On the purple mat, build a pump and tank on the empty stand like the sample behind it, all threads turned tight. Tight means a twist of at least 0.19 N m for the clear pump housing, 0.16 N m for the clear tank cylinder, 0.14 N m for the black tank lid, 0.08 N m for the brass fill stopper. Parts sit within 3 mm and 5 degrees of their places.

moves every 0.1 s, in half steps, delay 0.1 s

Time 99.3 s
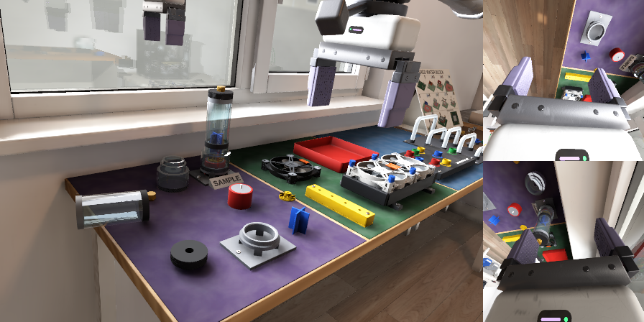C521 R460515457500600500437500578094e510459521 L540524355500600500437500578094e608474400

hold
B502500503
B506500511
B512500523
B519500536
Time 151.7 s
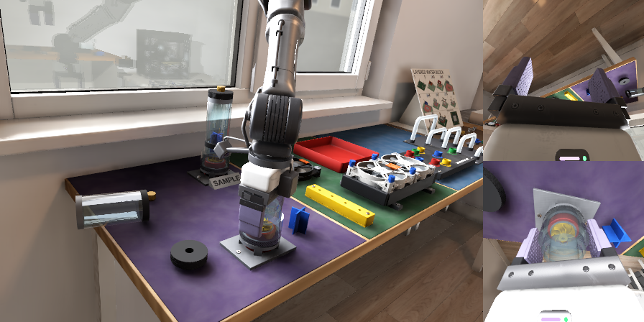C521 R519580379500600500549500587071e525480441 L593524296500600500401500511094e610473376

hold
hold
R501498498500492500500
R499498498500460500500
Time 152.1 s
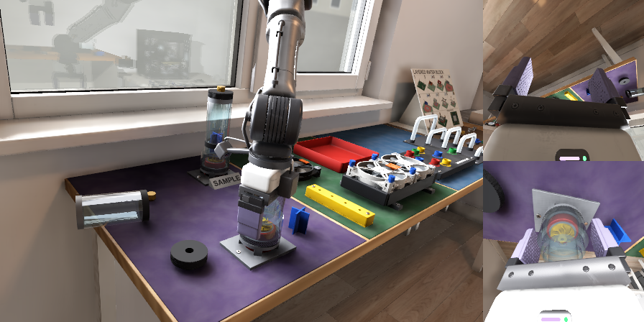C521 R520580380500600500549500587083e524480441 L593524296500600500401500511094e610473376

R500500500500426500500
R498500501500408500500
R500500500499412498485e436506501
R500500500499444498500
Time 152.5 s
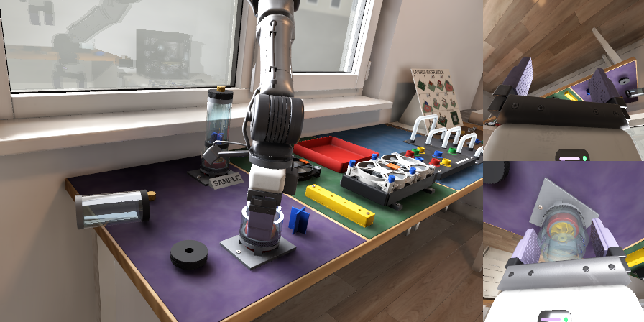C521 R520580379500600500498500600083e514481442 L593524296500600500401500511094e610473376

R499500502502478499500
R502500501
hold
R501500502500502500500
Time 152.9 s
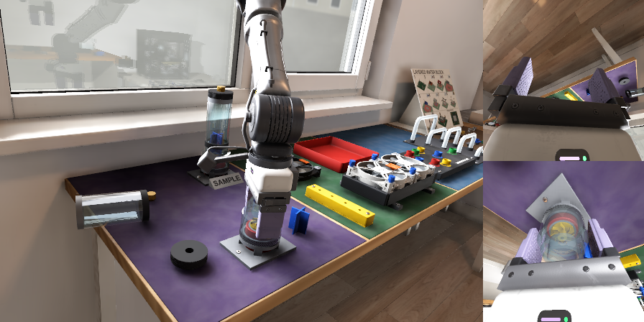C521 R520580379500600500480500598071e511481442 L593524296500600500401500511094e610473376

R501500502500504500494
R501500502500520500500
R501500502500534500500
R501500502500538500500
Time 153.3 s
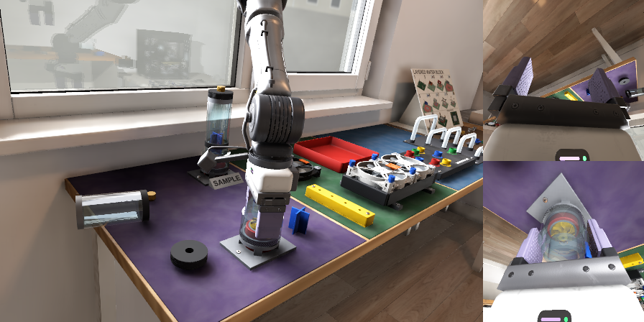C521 R520580379500600500490500599071e514481442 L593524296500600500401500511094e610473376

R501500502500536500500
R501500502500532500500
R501500502500526500500
R501500502500520500500
